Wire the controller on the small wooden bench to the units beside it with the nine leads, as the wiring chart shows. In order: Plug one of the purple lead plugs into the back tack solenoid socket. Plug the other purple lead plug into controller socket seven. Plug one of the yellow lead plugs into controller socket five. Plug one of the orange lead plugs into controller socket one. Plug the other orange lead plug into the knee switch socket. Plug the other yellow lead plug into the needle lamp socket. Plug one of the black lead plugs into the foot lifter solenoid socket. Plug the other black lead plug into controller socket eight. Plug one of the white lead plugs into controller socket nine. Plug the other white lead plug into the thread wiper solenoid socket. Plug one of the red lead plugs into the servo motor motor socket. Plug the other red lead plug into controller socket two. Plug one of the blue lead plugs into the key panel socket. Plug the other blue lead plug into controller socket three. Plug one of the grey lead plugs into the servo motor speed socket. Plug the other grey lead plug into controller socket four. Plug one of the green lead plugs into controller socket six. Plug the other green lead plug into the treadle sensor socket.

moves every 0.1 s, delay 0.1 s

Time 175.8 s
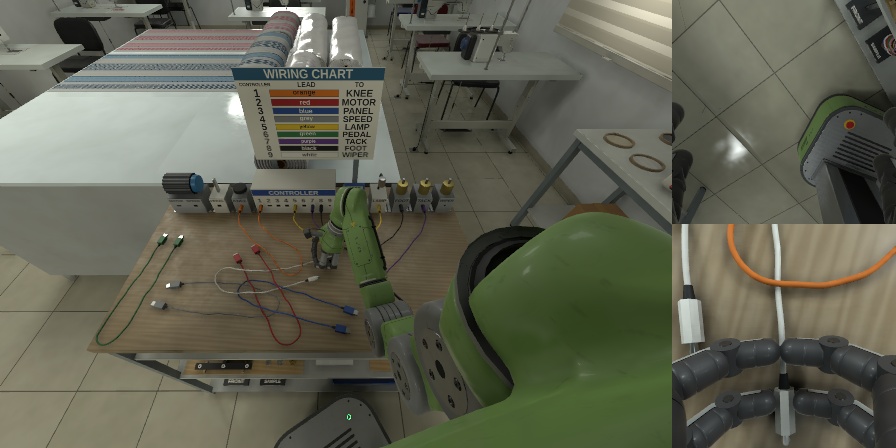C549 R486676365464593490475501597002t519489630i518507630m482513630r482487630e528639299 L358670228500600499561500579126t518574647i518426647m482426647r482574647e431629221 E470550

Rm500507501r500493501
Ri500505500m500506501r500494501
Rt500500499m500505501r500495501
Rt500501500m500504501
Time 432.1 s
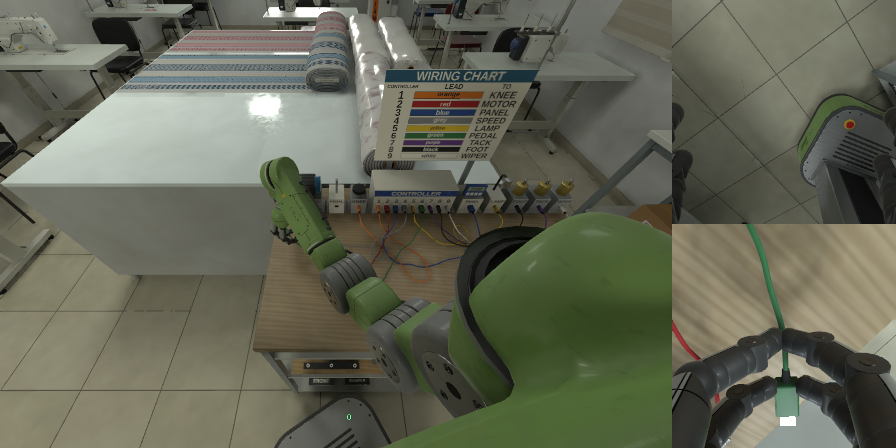C549 R463663379498600503424500435000t519494647i518504646m482515646r482488646e506618314 L358672228500600499561500579126t518574647i518426647m482426647r482574647e431632220 E470550

hold
R505497499500502500500
R510494499500504500500
R517491500500507500500
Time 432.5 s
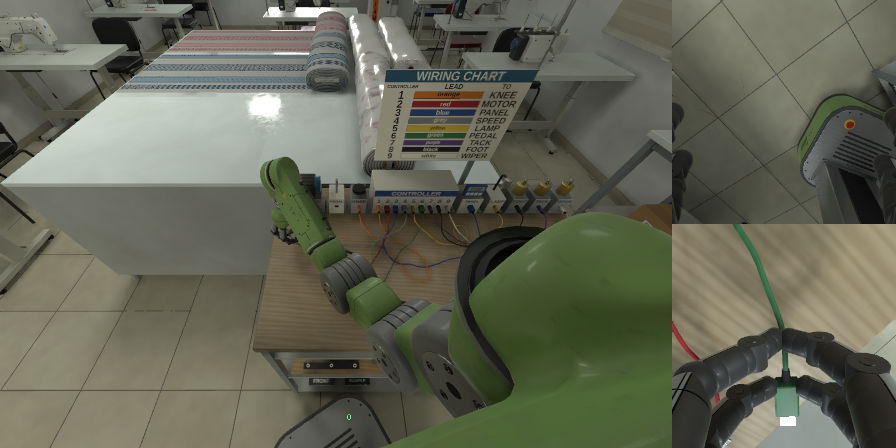C549 R464663379498600503423500436000t519494647i518504646m482515646r482488646e506618314 L358672228500600499561500579126t518574647i518426647m482426647r482574647e431632220 E470550

R523489502499511500500
R530491504498517499500
R534493508498522499500
R535497512498525499500
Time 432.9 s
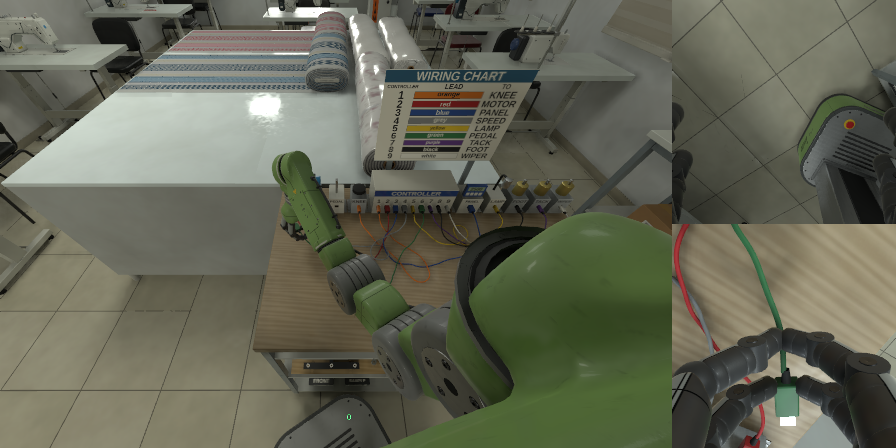C549 R473659380498600502413499451000t519495647i518504646m482515646r482488646e511618314 L358672228500600500561500579126t518574647i518426647m482426647r482574647e431632221 E470550

R535500515497527499500
R534502516497524500500
R532505517498519500500
R528507518499513499500
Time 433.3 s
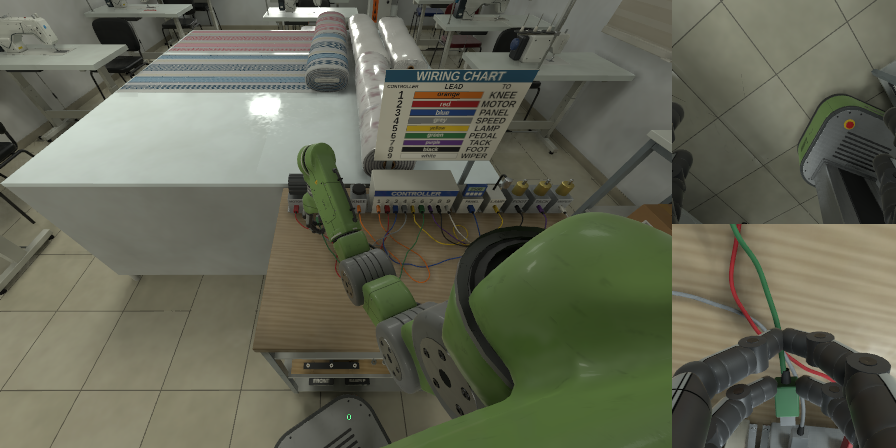C549 R488659386499600498401499487000t519495646i518504646m482515646r482488646e516618318 L358672228500600500561500579126t518574647i518426647m482426647r482574647e431632221 E470550

R524510518500508499500
R518511518
R512511516
R506508513
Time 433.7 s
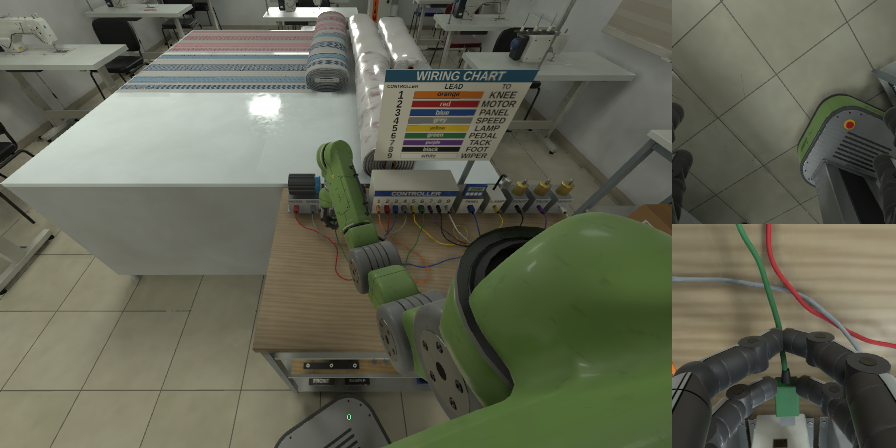C549 R498663394499600497400499501000t519495646i518504646m482515646r482488646e520617324 L358672228500600500561500579126t518574647i518426647m482426647r482574647e431632220 E470550

R502506510
R501503507
R501501503
hold
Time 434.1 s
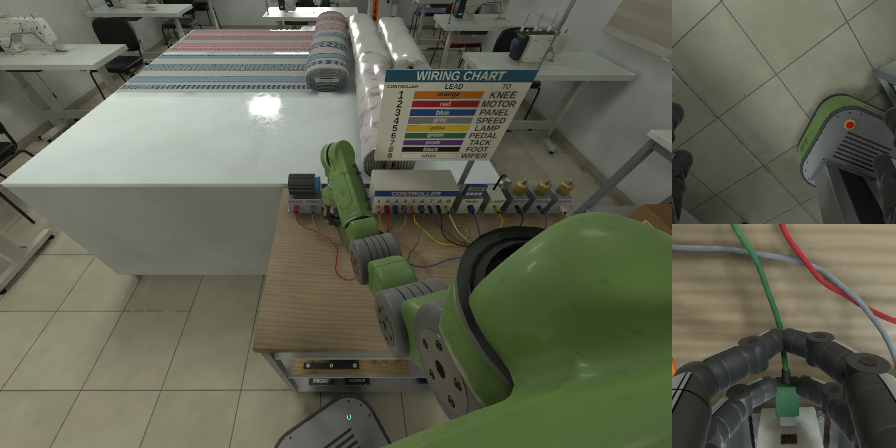C549 R500667399500600497400500500000t519495646i518504646m482515646r482488646e520616327 L358672228500600499561500579126t518574647i518426647m482426647r482574647e431632220 E470550

hold
R500499499
hold
hold
hold
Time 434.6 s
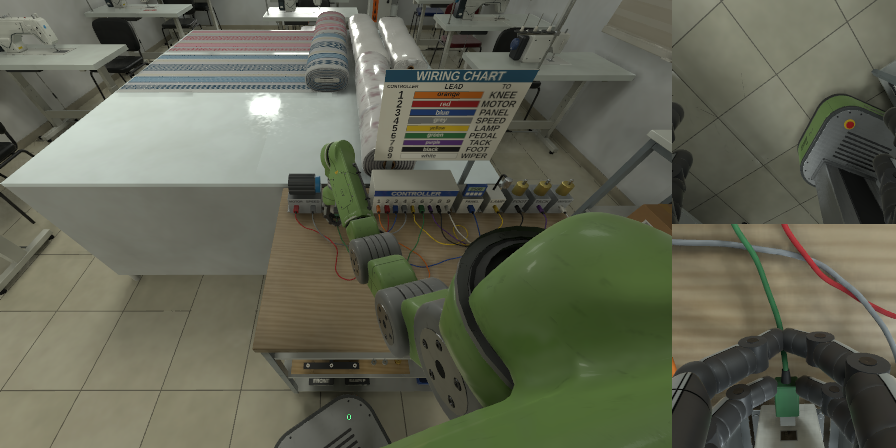C549 R500667400500600498400500500000t519495646i518504646m482515646r482488646e520616328 L358672228500600499561500579126t518574647i518426647m482426647r482574647e431632220 E470550

R501499501500500501500
R501499503
R500499504
R500498506
R501499506
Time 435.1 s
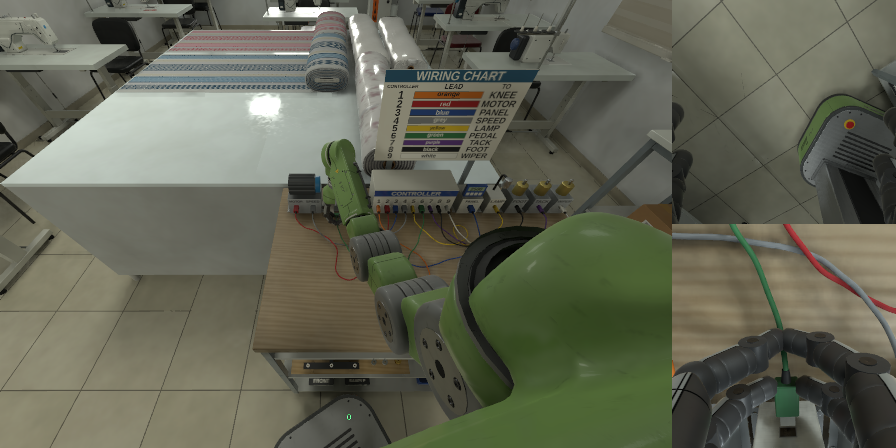C549 R500666401499600497400499500000t519495646i518504646m482515646r482488646e520615329 L358672228500600499561500579126t518574647i518426647m482426647r482574647e431632220 E470550

R501499506
R501499505
R501499505
R501499506
